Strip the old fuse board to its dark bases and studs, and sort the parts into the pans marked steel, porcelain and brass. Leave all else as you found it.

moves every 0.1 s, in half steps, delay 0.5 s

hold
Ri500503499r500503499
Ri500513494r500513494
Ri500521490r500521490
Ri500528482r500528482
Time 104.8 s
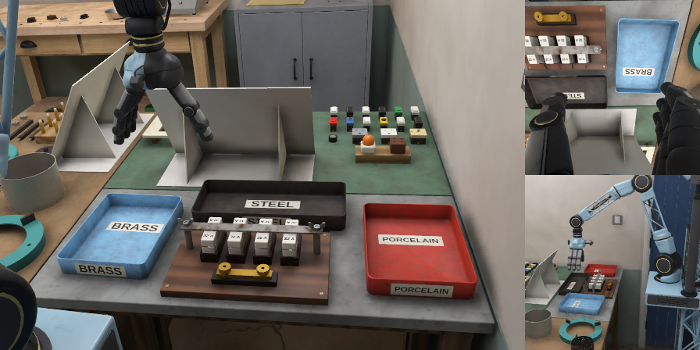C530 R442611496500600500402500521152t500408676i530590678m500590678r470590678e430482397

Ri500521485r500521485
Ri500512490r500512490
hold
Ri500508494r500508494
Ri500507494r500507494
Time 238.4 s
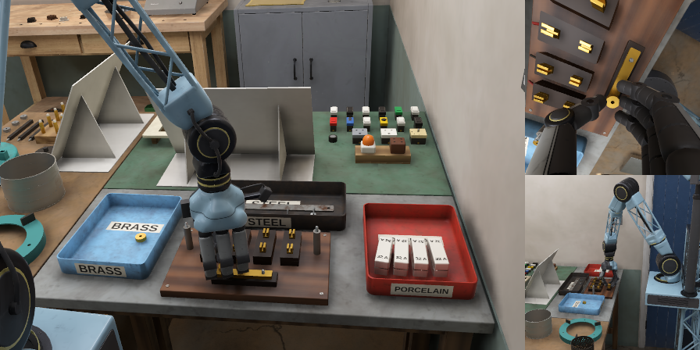C530 R472659445500600500530500404019t500478675i530515676m500521678r470516676e417491421

R502500498500384500500
R502500498500382502500
R502500498500382502500
R502500498500384500500
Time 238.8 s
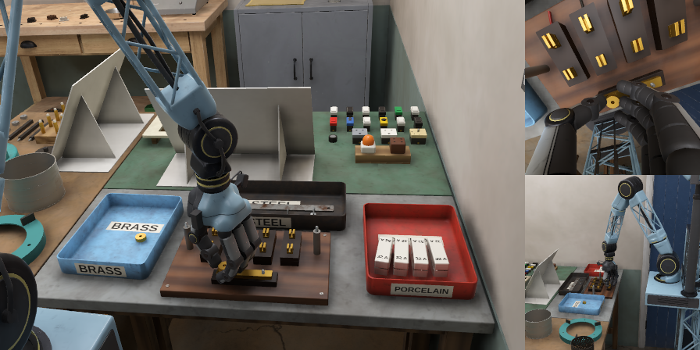C530 R472659445500600500593500463019t500478675i530515676m500521678r470515676e427488413

R502500498500384500500
R502500500500384500500
R502500500500382502500
R502500500500382500500
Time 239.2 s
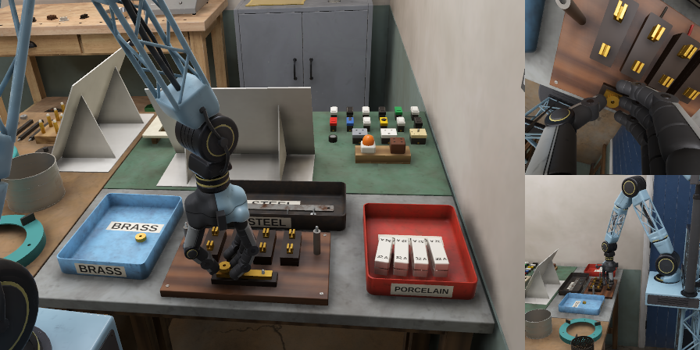C530 R472659445500600500590500543019t500478675i530514676m500521678r470515676e434487407

R502500500500382500500
R500500500500384500500
R502500500500384500500
R500500500498382500500
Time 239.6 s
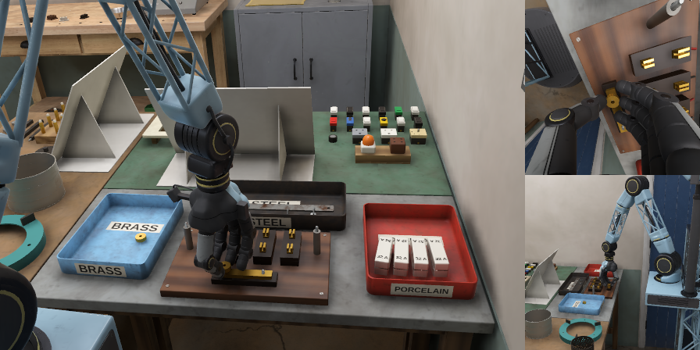C530 R472659444500600500539500592019t500478675i530514676m500521678r470515676e439487403

R500500500498382500500
R500500500500384500500
R500500498500388502500
R500500498500388500500
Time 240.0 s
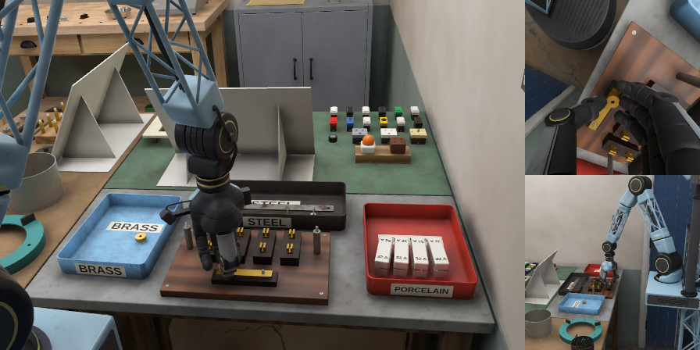C530 R472659444500600500449500586019t500478675i530514676m500521678r470515676e448487397

R500500498500388500500
R500500498500388500500
R500500498500390500500
R500500498500390500500
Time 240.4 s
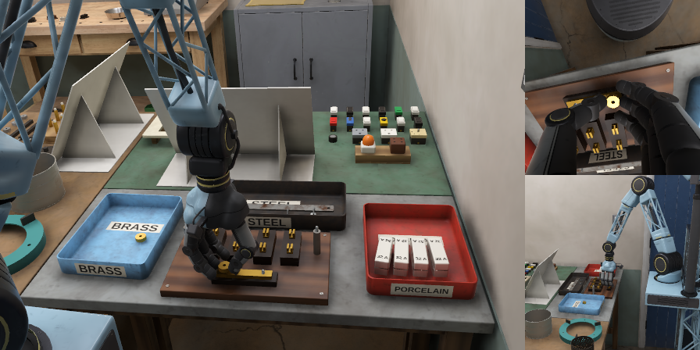C530 R472659445500600500402500520019t500479675i530514676m500521678r470515676e456489391

R500500496500390500500
R500500496500394500500
R500500496500428500500
R500500496500468500500
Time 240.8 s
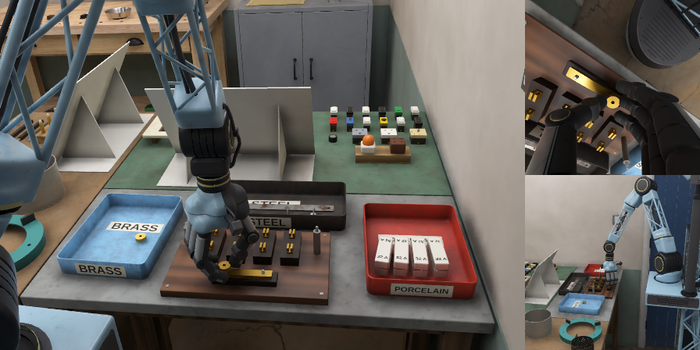C530 R472659445500600500412500453019t500479675i530514676m500521678r470515676e462490387

Rm500490497
hold
hold
R500498496t500505498m500494498e510504490
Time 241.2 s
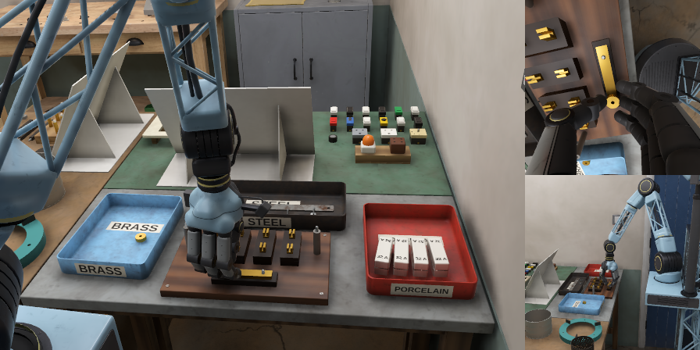C530 R472659445500600500477500403019t500478675i530514676m500521678r470515676e472494379

R500494496498510500500t500501500m500499500e510504488
R502496496498544500500t500499500i500501500m500501500r500501500
R500498498500582500500
R498500500500606500500t500500499i500502500m500502500r500502500
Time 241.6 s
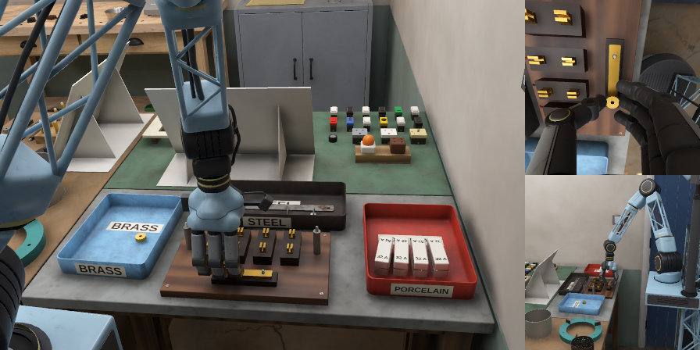C530 R472659445500600500484500401019t500478675i530514676m500520678r470515676e473494379

R498500500500612500500i500502500m500502500r500502500
R500500500500614500500t500496500i500505500m500504500r500505500
R500500500500612500500t500493500i500509501m500505500r500508501
R500498500500612500500i500509501r500508501
